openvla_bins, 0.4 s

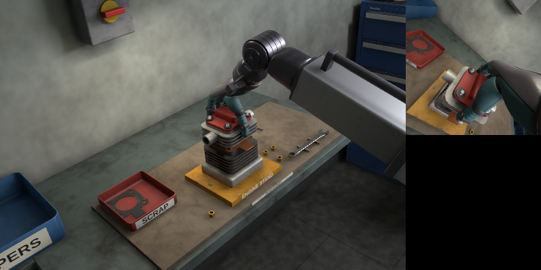R 58 -26 967, 11 85 51, -68 -31 66, 93, tips 15 -9 122, 21 103 119, 4 101 123, -12 102 119, -28 96 101. Base. Camera 658, -11 -85 -52

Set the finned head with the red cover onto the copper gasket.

129 136 133 128 128 128 224 127 123 129 129 131 128 128 130 128 128 128 128 128 128 128 128 128 128
